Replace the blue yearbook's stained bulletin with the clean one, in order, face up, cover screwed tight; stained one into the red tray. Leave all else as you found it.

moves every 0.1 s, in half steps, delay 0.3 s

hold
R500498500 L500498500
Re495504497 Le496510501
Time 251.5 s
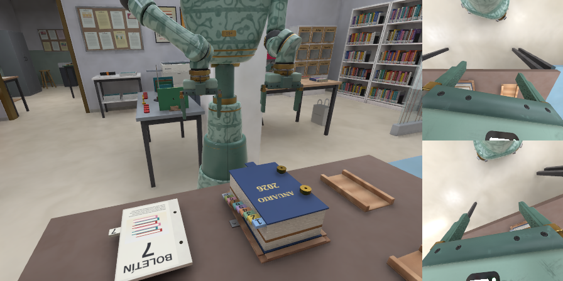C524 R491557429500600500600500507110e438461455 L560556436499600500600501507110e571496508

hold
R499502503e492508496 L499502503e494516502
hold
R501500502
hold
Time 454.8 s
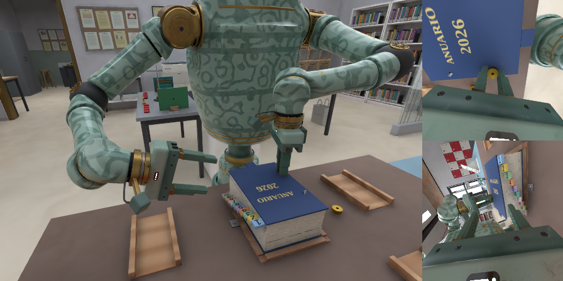C524 R499564346591531528471595490065e416531394 L545579372500600501504499600022e614513392

L502498499498386501500
L498500501500384500500
L499500503500386500500
L500498500498386501500
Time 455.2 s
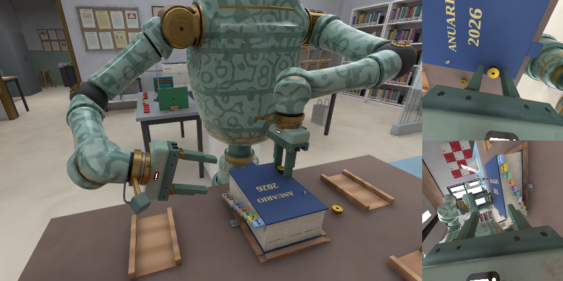C524 R499564346591531528471595490065e416531394 L545579372500600500464500593038e614512392

L501500502499386503500
L501500502499386503500
L501500502501384502500
L500498500500384500500
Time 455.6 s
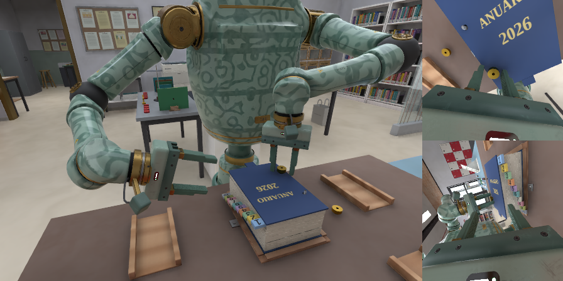C524 R499564346591531528471595490065e416531394 L545579372500600500407500537038e614508391

L500498500500386500500e496488495
L498500501501386502500
L498500501499386503500
L500498500498386501500
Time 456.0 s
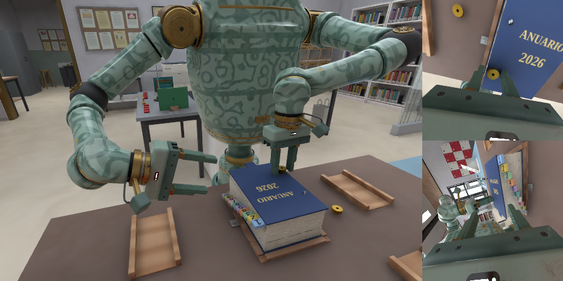C524 R499564346591531528471595490065e416531394 L545579372500600500410500456038e613505389

L501498502500386500500
L501500502501386502500
L500500500501386502500
L500500500501386502500
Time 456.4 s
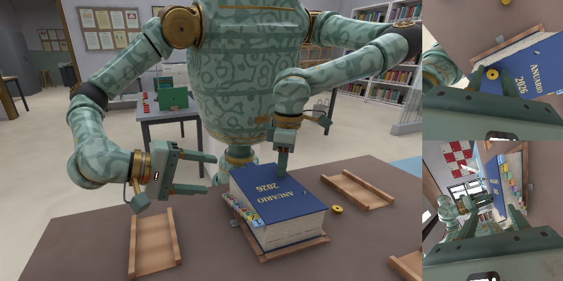C524 R499564346591531528471595490065e416531394 L545580372500600500470500404038e613502389

L500498500499386503500
L499500503500386500500
L498498501500386500500
L500500500501384502500
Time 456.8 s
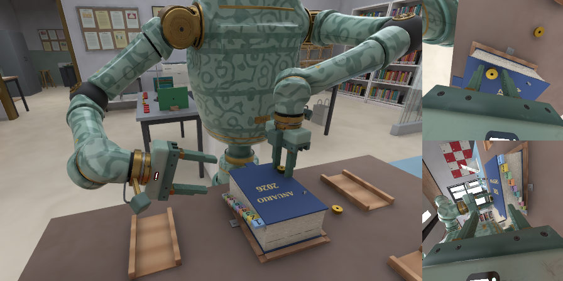C524 R499564346591531528471595490065e416531394 L545580372500600500550500413038e611498387

L500498500499384503500
L501500502499386503500
L501498502500386500500
L501500502501386502500
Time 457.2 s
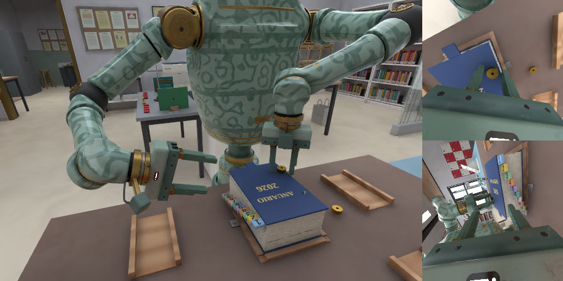C524 R499564346591531528471595490065e416531394 L545580372500600500598500478038e609494386

L500498500499386503500
L500500500501402502477e493488498
L500498500500476500500
L499500503500560500500
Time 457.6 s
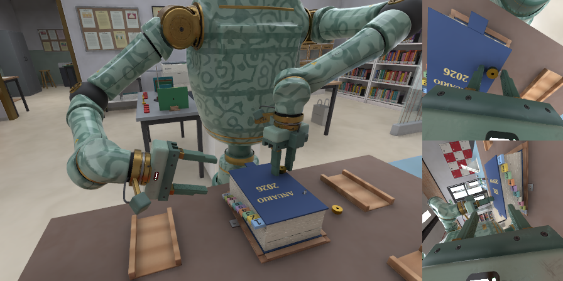C524 R499564346591531528471595490065e416531394 L545580372500600500583500556038e607489386

L501498502499606498500
L501498502499614498500
L501498502499616498500
L501498502501616497490
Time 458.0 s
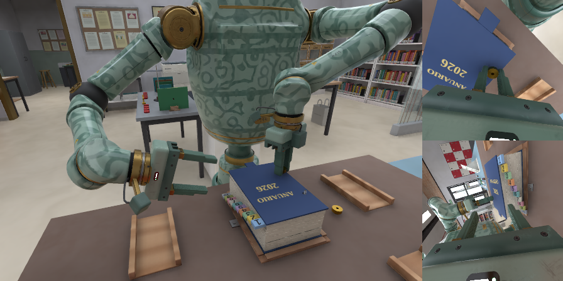C524 R499564346591531528471595490065e416531394 L545580372500600500583500556022e607489386

L501498502501614497500
L503498501501614497500
L503498501501616497500
L503498501499616496500
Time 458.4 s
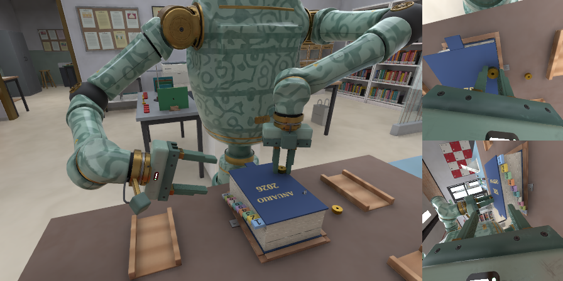C524 R499564346591531528471595490065e416531394 L545580372500600500597500477022e609493386

L503498501499614496500
L504498501499614496500
L504498501499614496500
L504498501499614496500
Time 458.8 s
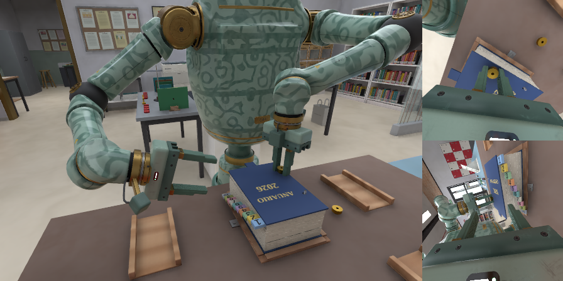C524 R499564346591531528471595490065e416531394 L545580372499600500549501413022e611497387

L504498501499614496500e504522507
L504498501499616496500
L504498499499616498500
L504498499499614498500
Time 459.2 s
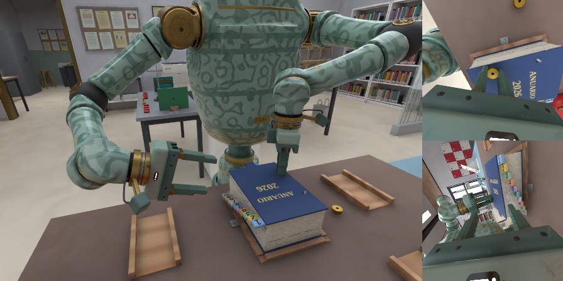C524 R499564346591531528471595490065e416531394 L545580372499600501470500405022e612501388

L504498499499614498500
L504498499499614498500
L504498499499614498500
L504498499499616498500
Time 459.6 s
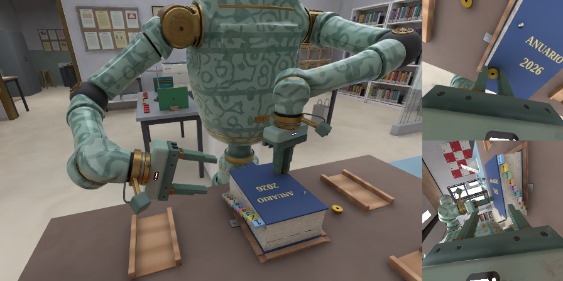C524 R499564346591531528471595490065e416531394 L545580373499600501410500457022e613505390

L503498497497616499500
L503498497497616499500
L501498497499614498500
L502498499499616498500
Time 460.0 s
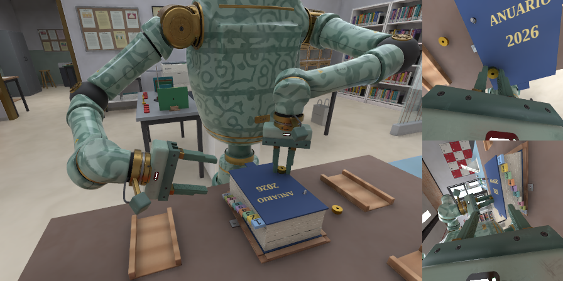C524 R499564346591531528471595490065e416531394 L545580373499600501407499537022e614509391

L502498499499616498500
L502498499499608498500
L502498499497570499500
hold
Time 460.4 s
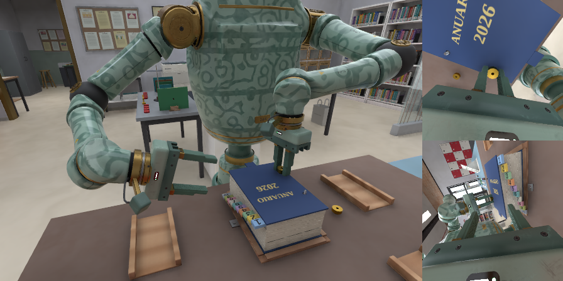C524 R499564346591531528471595490065e416531394 L545580372500600501464499593022e614511392

hold
hold
L500498500497456499516
L500498500498410501500
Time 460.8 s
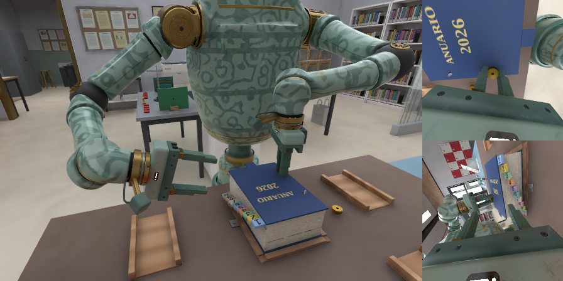C524 R499564346591531528471595490065e416531394 L545580372500600500504500600022e614513393

L500500500498386501500
L501500502500384500500
L501500502500386500500e499490496
L500498500499400503477
